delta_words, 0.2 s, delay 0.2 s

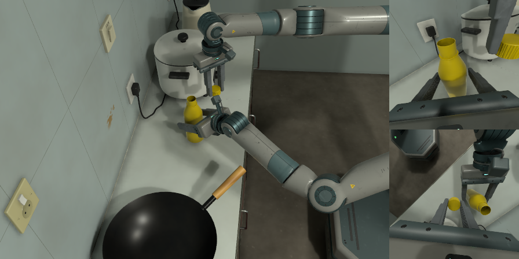R 0 957 1080, 0 100 0, -86 0 -51, 37. L -94 1062 1045, -58 50 64, 74 0 67, 88. Camera 1150, -6 73 68, 100 8 0

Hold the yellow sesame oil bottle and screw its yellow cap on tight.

R right 1 up 27 near 1 ccw 13 close 11 L left 3 down 2 away 3 tipaway 0 close 32
